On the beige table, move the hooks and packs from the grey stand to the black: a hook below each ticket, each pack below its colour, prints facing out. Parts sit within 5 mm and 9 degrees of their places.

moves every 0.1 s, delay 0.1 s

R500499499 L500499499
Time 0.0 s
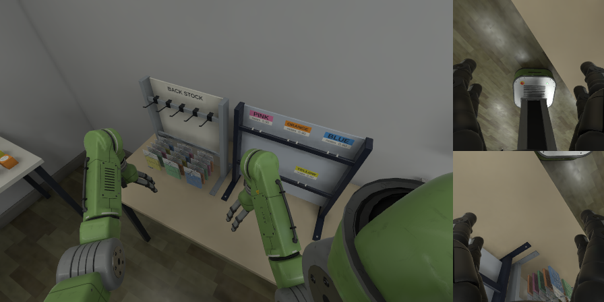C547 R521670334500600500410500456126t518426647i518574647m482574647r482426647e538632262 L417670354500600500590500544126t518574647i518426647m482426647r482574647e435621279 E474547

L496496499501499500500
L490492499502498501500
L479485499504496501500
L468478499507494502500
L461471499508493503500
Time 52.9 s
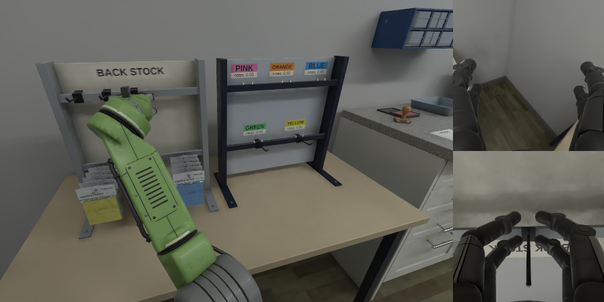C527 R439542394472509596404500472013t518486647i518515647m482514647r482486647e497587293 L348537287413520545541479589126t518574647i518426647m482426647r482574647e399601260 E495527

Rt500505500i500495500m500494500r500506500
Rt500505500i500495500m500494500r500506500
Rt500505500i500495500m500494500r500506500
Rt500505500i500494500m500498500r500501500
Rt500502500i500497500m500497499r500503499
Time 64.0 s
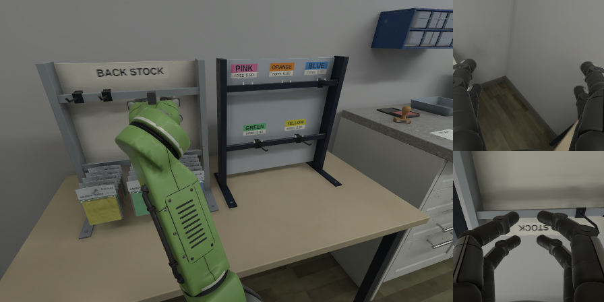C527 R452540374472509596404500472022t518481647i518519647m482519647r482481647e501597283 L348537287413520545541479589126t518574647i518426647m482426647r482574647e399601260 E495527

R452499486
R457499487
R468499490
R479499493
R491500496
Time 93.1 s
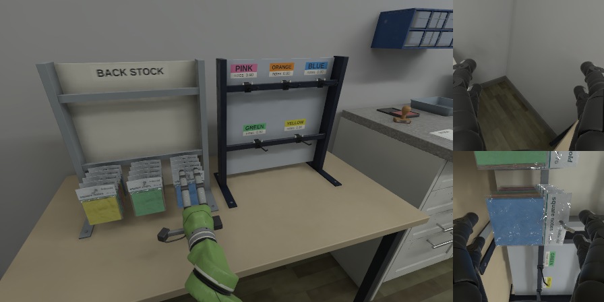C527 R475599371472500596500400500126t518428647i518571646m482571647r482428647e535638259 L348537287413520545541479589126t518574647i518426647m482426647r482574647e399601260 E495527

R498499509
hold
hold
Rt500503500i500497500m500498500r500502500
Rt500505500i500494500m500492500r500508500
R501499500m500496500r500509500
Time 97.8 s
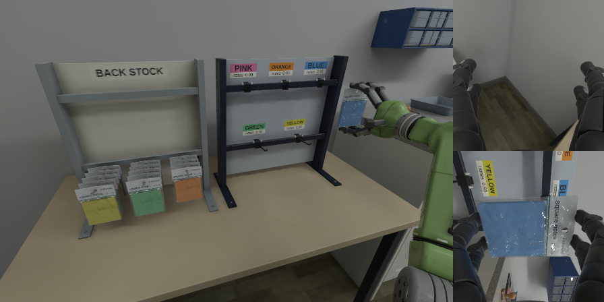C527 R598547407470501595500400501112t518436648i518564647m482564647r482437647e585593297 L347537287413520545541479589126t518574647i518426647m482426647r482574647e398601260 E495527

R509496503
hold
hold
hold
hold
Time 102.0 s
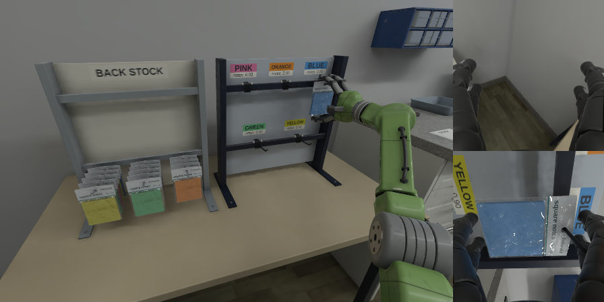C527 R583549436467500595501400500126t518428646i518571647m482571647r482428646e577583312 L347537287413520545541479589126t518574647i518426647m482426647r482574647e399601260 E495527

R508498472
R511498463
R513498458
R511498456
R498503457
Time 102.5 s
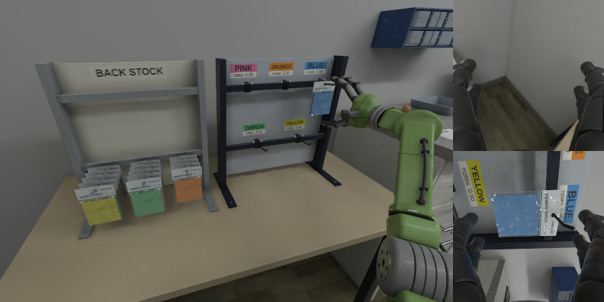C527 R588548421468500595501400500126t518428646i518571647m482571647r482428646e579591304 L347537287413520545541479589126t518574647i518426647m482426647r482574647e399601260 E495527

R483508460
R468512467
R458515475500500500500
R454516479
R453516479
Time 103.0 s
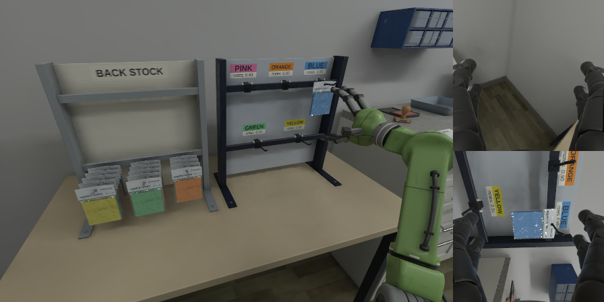C527 R574554401469500595501400500126t518428646i518571647m482571647r482428646e569610290 L347537287413520545541479589126t518574647i518426647m482426647r482574647e399601260 E495527

R453516479
R453516479500500500500
R453516478
R454516478
R454516479500500499500
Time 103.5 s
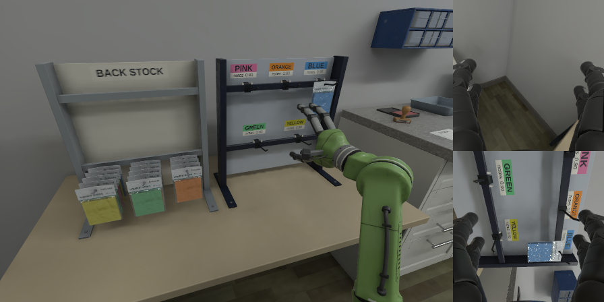C527 R549563390470500595501400500126t518428646i518571647m482571647r482428646e555622278 L347537287413520545541479589126t518574647i518426647m482426647r482574647e399601260 E495527

R454517479
R455516479e482511472
R455516479e484510473
R455517479500500500500
R455517479
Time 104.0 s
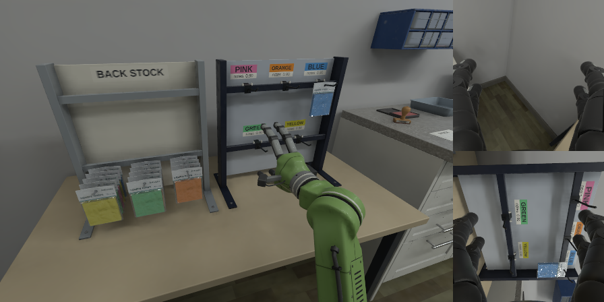C527 R526572380470500596500400500126t518428646i518571647m482571647r482428646e547628266 L347538287413520545541479589126t518574647i518426647m482426647r482574647e399602260 E495527

R455516479
R455516479500500501500
R455516480
R455516480500501500500
R455516480
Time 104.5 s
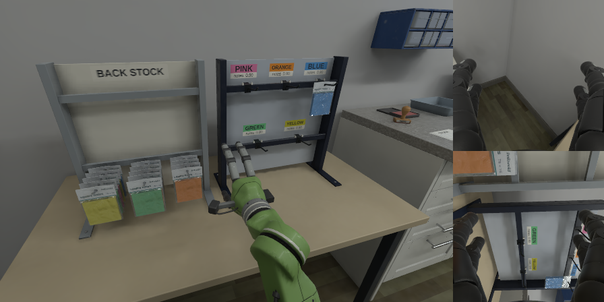C527 R498582368472500596501400500126t518428646i518571647m482571647r482428646e541634255 L347537287413520545541479589126t518574647i518426647m482426647r482574647e399601260 E495527

R455517481
R454517482
R454516483
R454515483
R454516483
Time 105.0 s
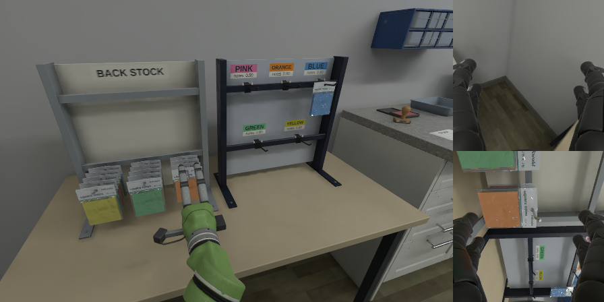C527 R473591358472500596500400500126t518428646i518571647m482571647r482428646e534637255 L348537287413520545541479589126t518574647i518426647m482426647r482574647e399601260 E495527

R457515484
R462514486
R471510489500499500500
R482506492
R492503496
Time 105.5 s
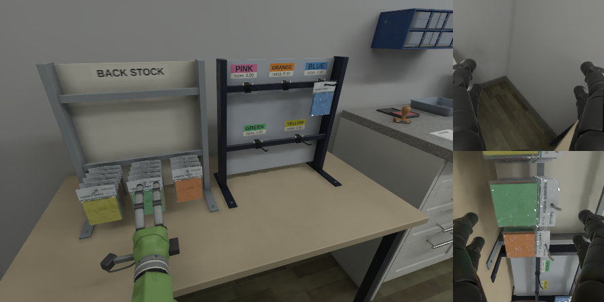C527 R453598351472500596500400500126t518428646i518571647m482571647r482428646e527638256 L348537287413520545541479589126t518574647i518426647m482426647r482574647e399601260 E495527

hold
hold
hold
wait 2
R502498499
hold
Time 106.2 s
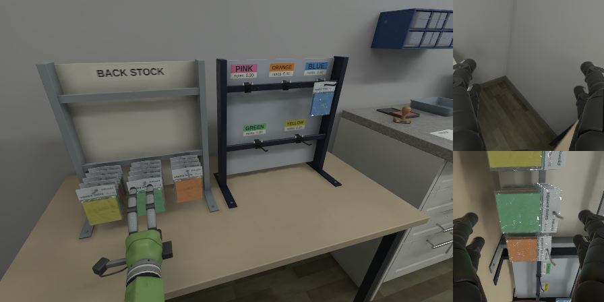C527 R451599350472500596500400500126t518428646i518571647m482571647r482428646e526638256 L348537287413520545541479589126t518574647i518426647m482426647r482574647e399601260 E495527

hold
hold
R499500507
R496500516
R494500525
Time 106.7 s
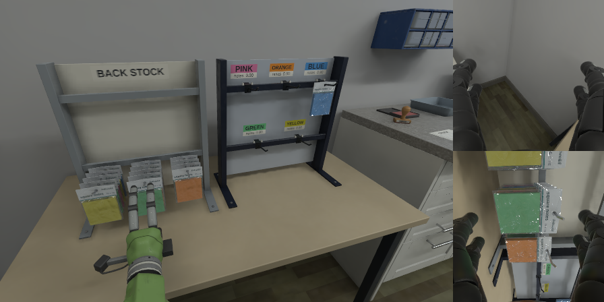C527 R450599354472500596500400500126t518428646i518571647m482571647r482428646e524637258 L348537287413520545541479589126t518574647i518426647m482426647r482574647e399601260 E495527

R492500530
R493500526
R496499518
R499499509
hold
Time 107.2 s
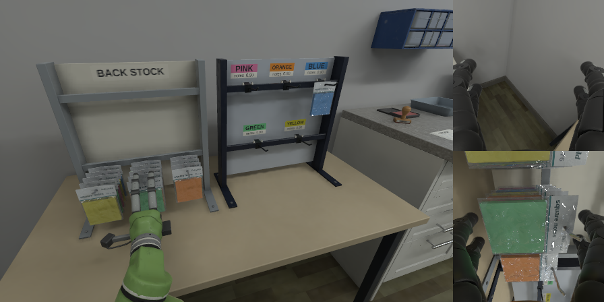C527 R447599366472500596500400500126t518428646i518571647m482571647r482428646e519634264 L348537287413520545541479589126t518574647i518426647m482426647r482574647e399601260 E495527

hold
Rt500504500i500497500m500497500r500504500
Rt500506500i500495500m500495500r500506500
R500499500r500506500
Rt500503500i500496500m500496500r500506500
Rt500502500i500495500m500500499
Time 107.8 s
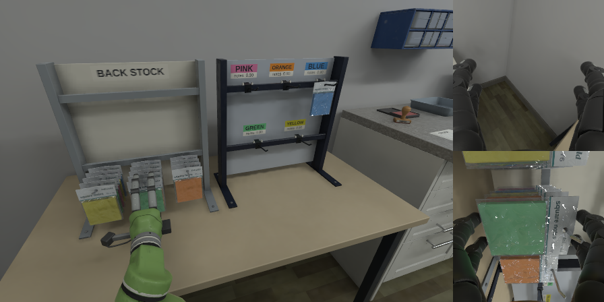C527 R447599366472500596500400500116t518435647i518566646m482567646r482435646e519634264 L348537287413520545541479589126t518574647i518426647m482426647r482574647e399601260 E495527

Rt500503500i500501500m500501500r500501500
Rt500500501i500496501m500496501r500505501
Rt500505502i500487503m500486503r500513503
Rt500510502i500478503m500479503r500521502
Rt500513502i500477503m500477503r500523502
Rr500523502
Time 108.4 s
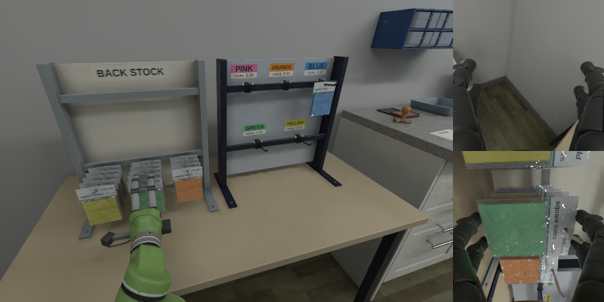C527 R447599366472500596500400500112t518436647i518565647m482565647r482437646e519634264 L348537287413520545541479589126t518574647i518426647m482426647r482574647e399601260 E495527

hold
hold
R502498496
R503496493
R505493486
R507492479
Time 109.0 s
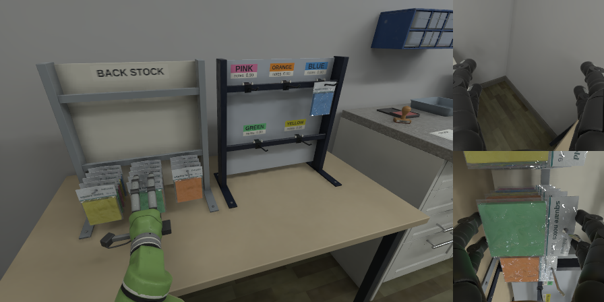C527 R447598364472500596500400500112t518436647i518565647m482565647r482437646e520635263 L348537287413520545541479589126t518574647i518426647m482426647r482574647e399601260 E495527

R512491473
R518492472
R531495486
R544498503
R551499513
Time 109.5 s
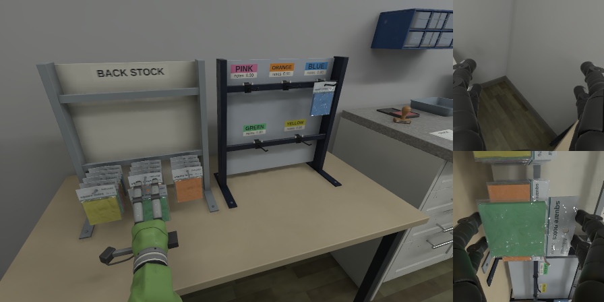C527 R458595354471500596500400500112t518436647i518565647m482565647r482437646e531638256 L348537287413520545541479589126t518574647i518426647m482426647r482574647e399601260 E495527

R551500515
R551500516
R551500517
R548500521
R546500526500500500500
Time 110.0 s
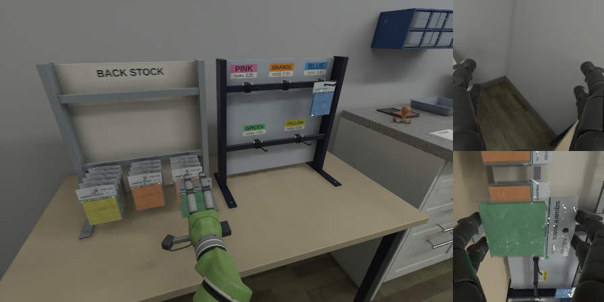C527 R483596362471500596500400500112t518436647i518564647m482565647r482437646e541639252 L348537287413520545541479589126t518574647i518426647m482426647r482574647e399601260 E495527

R543501531
R541501534
R542499531
R545500527
R548500522
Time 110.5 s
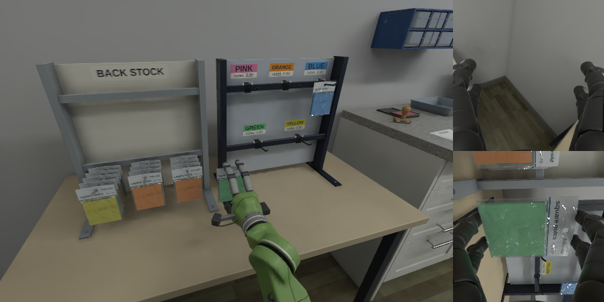C527 R509596380471500596500400500110t518437648i518563647m482563647r482438647e545637257 L348537287413520545541479589126t518574647i518426647m482426647r482574647e399601260 E495527

R549500518i500482503m500482503
R550500515
R551501514
R548501514
R543500512
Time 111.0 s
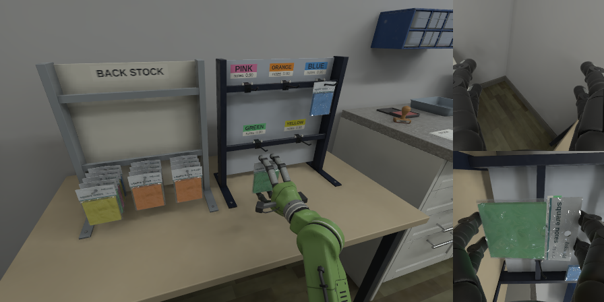C527 R536597390471500596500400500110t518436648i518563647m482562647r482438646e550636265 L347537287413520545541479589126t518574647i518426647m482426647r482574647e399601260 E495527

R532500509
R521499505500501500500
R510500502
hold
hold
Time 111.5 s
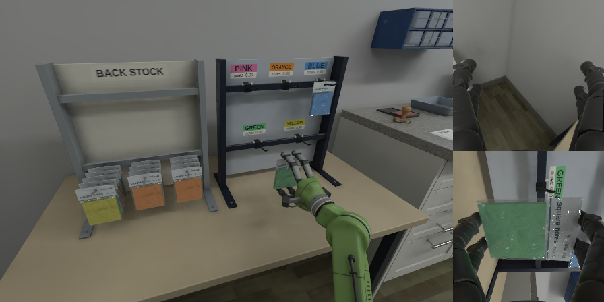C527 R548597393471500596500400500110t518436648i518563647m482562647r482438646e553636268 L347537287413520545541479589126t518574647i518426647m482426647r482574647e399601260 E495527

R501499499
R501499499
R499499500
R494499504499499500500
R487499509497498499500
R479498515495498499500
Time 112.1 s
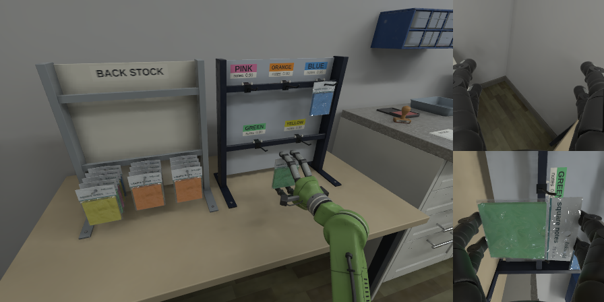C527 R546597395471501596500400501110t518436648i518563647m482562647r482438646e553635269 L347537287413520545541479589126t518574647i518426647m482426647r482574647e399601260 E495527

R474498519494497499500
R479498519495498499500
R487499517497499500500
R492499516
R495500516
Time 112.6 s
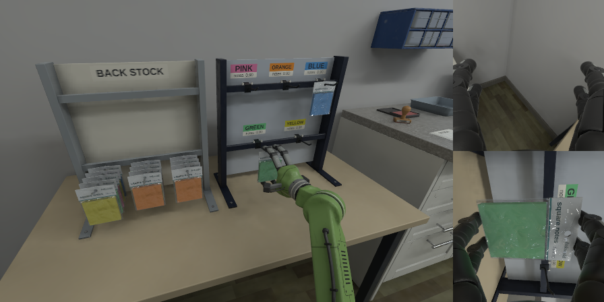C527 R535597406467509594499400509110t518436648i518563647m482562647r482438646e551629280 L347537287413520545541479589126t518574647i518426647m482426647r482574647e399601260 E495527

R496502514
R497503511
R498504509
R498504509
R496504515
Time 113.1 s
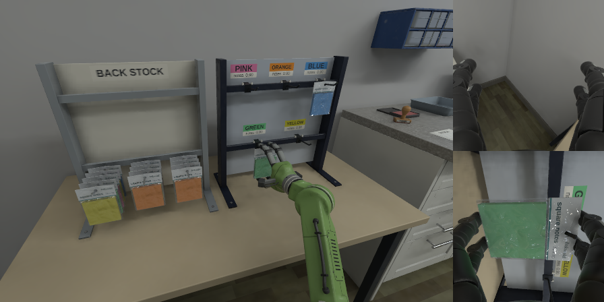C527 R533599413467509594498400509110t518436648i518563647m482562647r482438646e550627285 L347537287413520545541479589126t518574647i518426647m482426647r482574647e399601260 E495527

R494503520
R494503519
R496503515t500509501i500486502m500487502r500517502
R498501508t500503500i500495501m500495501r500506501
Rt500499500i500501500m500501500r500499500
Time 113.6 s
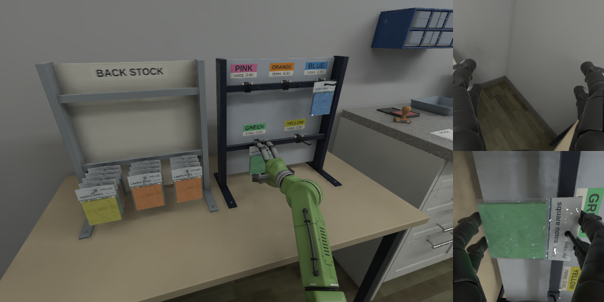C527 R530601422467509594498400509111t518436647i518563647m482563647r482438646e549625291 L347537287413520545541479589126t518574647i518426647m482426647r482574647e399601260 E495527

R501499499t500499500i500501500r500499500
Rt500499501i500502501m500501501r500499501
Rt500498501i500502501m500502501r500499501
Rt500495500i500505500m500505500r500494500
Ri500505500m500506500r500494500
hold
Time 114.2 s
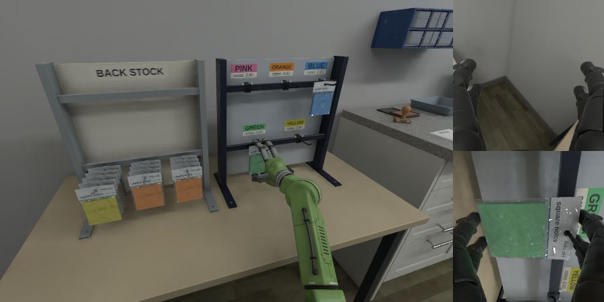C527 R530601422467509594498400509122t518430647i518569647m482568647r482431646e549625292 L347537287413520545541479589126t518574647i518426647m482426647r482574647e399601260 E495527

Ri500501500
hold
hold
Ri500501499
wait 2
R503499492
R505499483
R509497472
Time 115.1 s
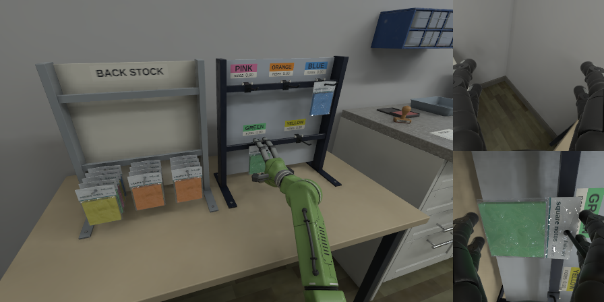C527 R531601420467509594498400509126t518429647i518572646m482572647r482428647e550626289 L347537287413520545541479589126t518574647i518426647m482426647r482574647e399601260 E495527

R512497463
R513498458
R511499456
R499499457501500500500
R484499459502500500500
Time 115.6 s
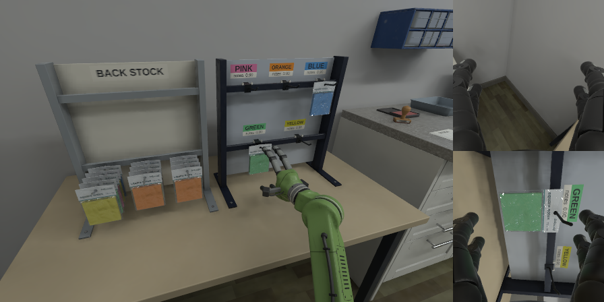C527 R536600399468509594499400509126t518429647i518572646m482572647r482428647e550633271 L347537287413520545541479589126t518574647i518426647m482426647r482574647e399601260 E495527

R467499467503501500500
R455499476504502501500
R450500479505502501500
R451499477505502501500
R454499473
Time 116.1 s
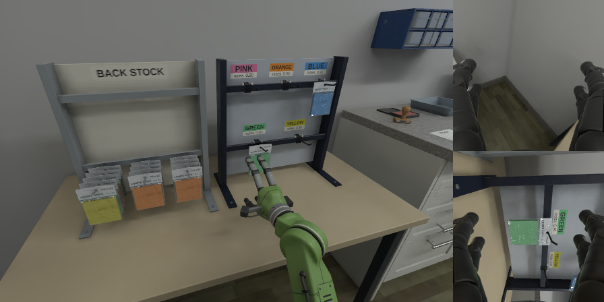C527 R518600385471504596499400503126t518429647i518572646m482572647r482428647e546637259 L347537287413520545541479589126t518574647i518426647m482426647r482574647e399601260 E495527

R456499469502500500500
R459499466
R460499465
R459499468
R456500473
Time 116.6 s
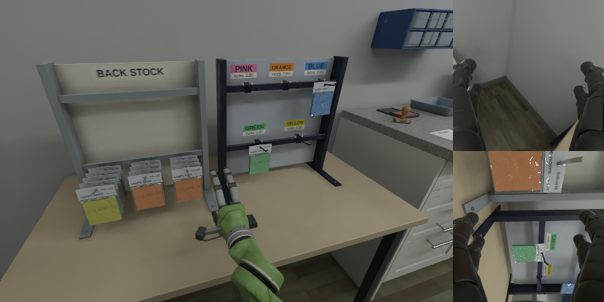C527 R491599367472500596500400500126t518429647i518572646m482572647r482428647e543639250 L347537287413520545541479589126t518574647i518426647m482426647r482574647e399601260 E495527

R453499478
R451499481
R450499483
R450499483
R450499482
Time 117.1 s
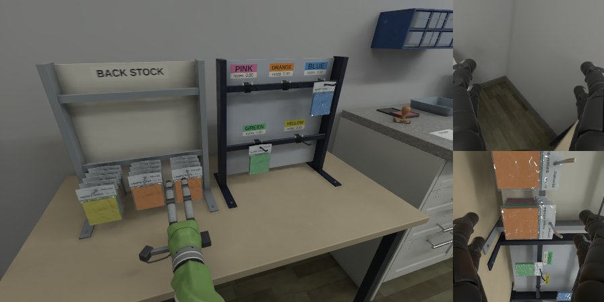C527 R467599356472500596500400500126t518429647i518572646m482572647r482428647e535639253 L348537287413520545541479589126t518574647i518426647m482426647r482574647e399601260 E495527

R450499482
R450498483
R450499483
R453499484
R458499485
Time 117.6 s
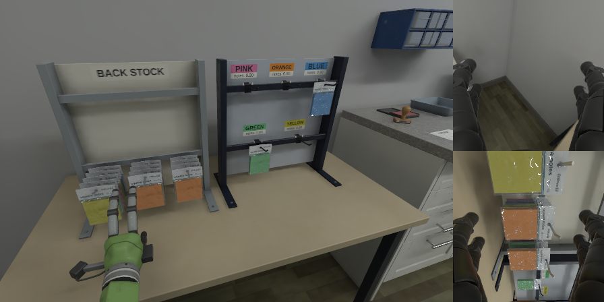C527 R436599347472500596500400500126t518429647i518572646m482572647r482428647e514634257 L348537287413520545541479589126t518574647i518426647m482426647r482574647e399601260 E495527

R469499488
R480499492
R491499496
hold
hold
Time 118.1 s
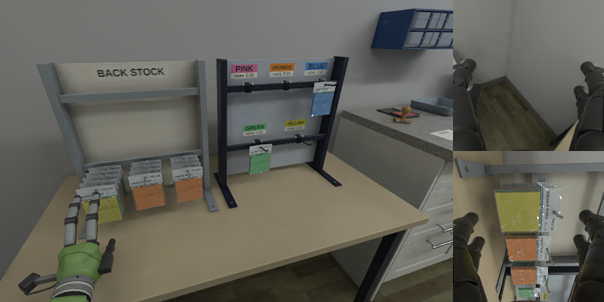C527 R424599342472500596500400500126t518429647i518572646m482572647r482428647e507632258 L348537287413520545541479589126t518574647i518426647m482426647r482574647e400601260 E495527

hold
R499499507
R496500516500500501500
R494500525
R493499530
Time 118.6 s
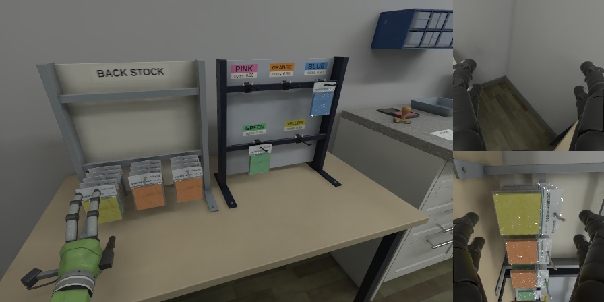C527 R422599347472500596500400500126t518429647i518572646m482572647r482428647e505630261 L348537287413520545541479589126t518574647i518426647m482426647r482574647e399601260 E495527

R493499526
R495499518
R498498509
hold
hold
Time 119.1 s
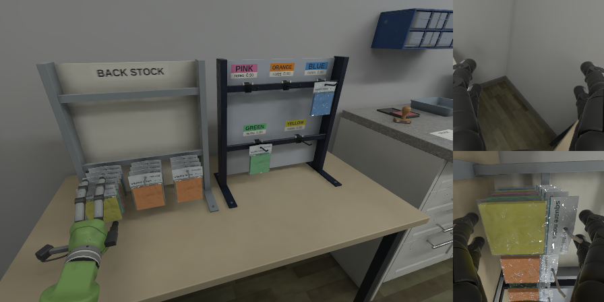C527 R419599358472500596500400500126t518429647i518572646m482572647r482428647e501627265 L348537287413520545541479589126t518574647i518426647m482426647r482574647e400601260 E495527

R502499499t500502499i500496500m500498499r500503500
Rt500508499i500494500m500493499r500505500
R501499500t500504500i500494500m500491500r500505500
Rt500503500i500495500m500495500r500505500
Rt500497500i500499500m500501500r500505500
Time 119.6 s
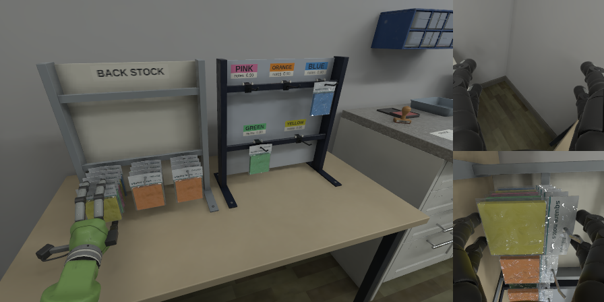C527 R419599358472500596500400500116t518434647i518566646m482565646r482433647e502627266 L348537287413520545541479589126t518574647i518426647m482426647r482574647e399601260 E495527

Rt500501501i500494501m500495501r500504501
Rt500507502i500486503m500486503r500512503
Rt500513503i500478504m500477503r500520504
Rt500513502i500478503m500477503r500521503
Rr500521503
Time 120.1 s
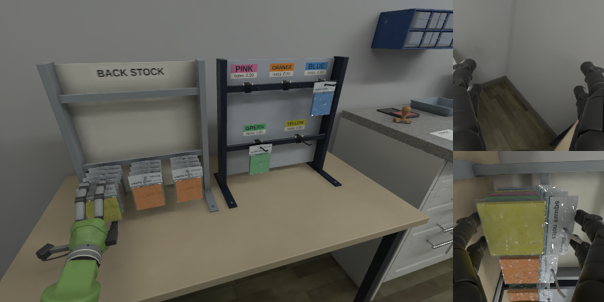C527 R419599358472500596500400500112t518435648i518564647m482564647r482436647e501627266 L348537287413520545541479589126t518574647i518426647m482426647r482574647e399601260 E495527

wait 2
R502499495
R503497491
R505494485
R507492478
R513491473
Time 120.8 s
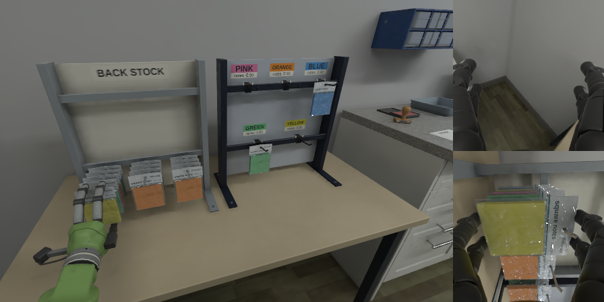C527 R421598353471500596500400500112t518435647i518563647m482563647r482436647e503628262 L348537287413520545541479589126t518574647i518426647m482426647r482574647e400601260 E495527

R520493472
R534494487
R546497505
R551498514
R552499516501501500500e533508496
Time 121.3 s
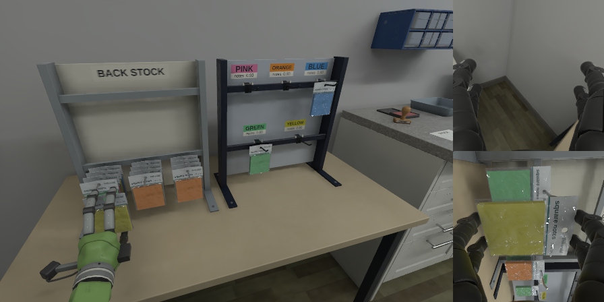C527 R435595347471500596500400500112t518435647i518563647m482563647r482436647e514633258 L348537287413520545541479589126t518574647i518426647m482426647r482574647e399601261 E495527

R552499516e532507495
R551499515e530507494
R551500515e528506493
R552500515e527504492
R551500515e525502491
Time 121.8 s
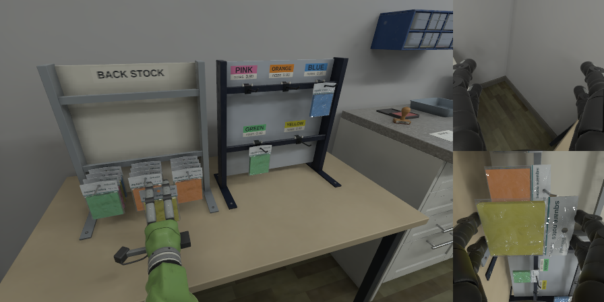C527 R465597356471500596500400500112t518435647i518563647m482563647r482436647e534639254 L348538287413520545541479589126t518574647i518426647m482426647r482574647e399602260 E495527

R551500516
R550499518
R548499522
R545499527
R542500532
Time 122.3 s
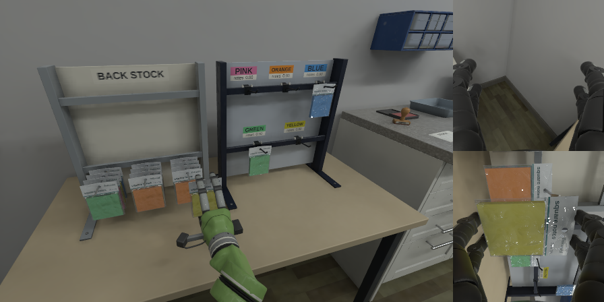C527 R492597367471500596500400500112t518435647i518563647m482563647r482436647e543639252 L347539287413520545541479589126t518574647i518426647m482426647r482574647e399603260 E495527

R541500533
R543499530
R546500525
R549500520
R550500517
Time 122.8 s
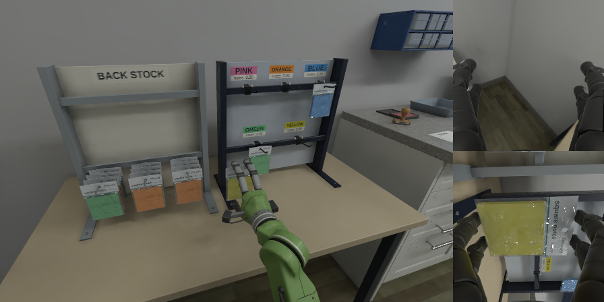C527 R515598383471500596500400500112t518435647i518563647m482563647r482436647e546638259 L347539287413520545541479589126t518574647i518426647m482426647r482574647e399603260 E495527

R551500515
R551500514
R551500514
R551499514
R551500514
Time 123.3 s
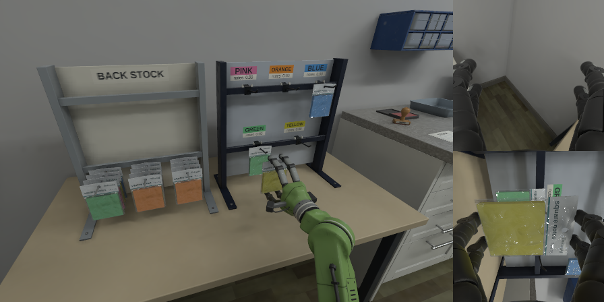C527 R543598392471500596500400500112t518435647i518563647m482563647r482436647e552637267 L347539287413520545541479589126t518574647i518426647m482426647r482574647e399603260 E495527

R551500514
R551500515
R551500515
R551499514
R548499513
